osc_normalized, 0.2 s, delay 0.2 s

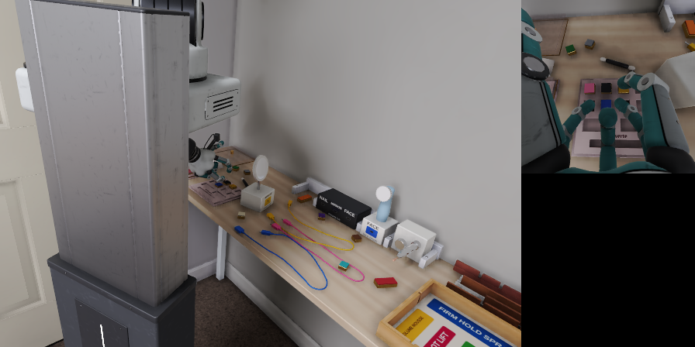R 510 152 64, 71 -26 -66, -70 -31 -64, 93, tips 0 -124 124, 35 -12 147, 11 15 147, 12 -17 93, -29 -10 147. Base. Camera -509 -475 625, 83 38 -42, 45 -89 9

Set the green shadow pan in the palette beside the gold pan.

[0.002, -0.001, 0.006, 0.000, 0.000, 0.000, -0.17, 0.000, 0.000, 0.000, 0.000, 0.000, 0.000, 0.000, 0.000, 0.000, 0.000, 0.000, 0.000, 0.000, 0.000, 0.000, 0.000, 0.000, 0.000]
